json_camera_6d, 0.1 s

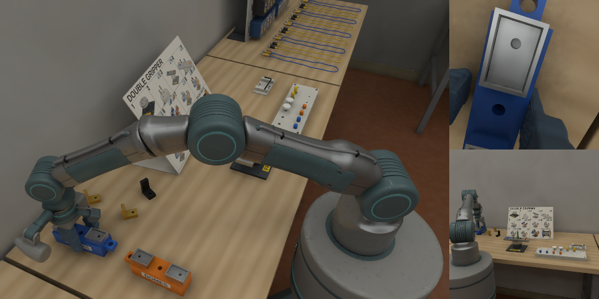R -378 246 926, -3 74 67, -31 63 -71, 55. Base. Camera 1695, 3 -74 -67
{"arm": {"position": [-0.378, 0.246, 0.926], "rotation": [0.949, 0.230, -0.215, -0.314, 0.632, -0.709], "gripper": 0.055}, "base": [0.000, 0.000, 0.000]}

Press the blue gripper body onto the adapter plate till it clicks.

{"arm": {"position": [-0.378, 0.246, 0.926], "rotation": [0.949, 0.230, -0.215, -0.314, 0.632, -0.709], "gripper": 0.015}, "base": [0.000, 0.000, 0.000]}
